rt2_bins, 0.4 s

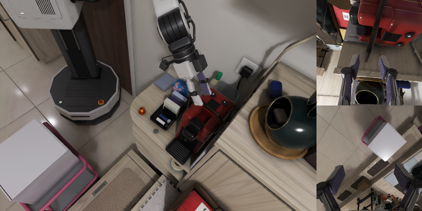R 563 -247 423, 0 0 -100, 0 100 0, 96. L 662 664 320, 46 47 -76, -76 65 -6, 41. Camera 979 486 794, -51 8 -86, 4 100 6

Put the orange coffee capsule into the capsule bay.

0 128 128 128 128 128 128 0 93 91 106 70 151 166 147
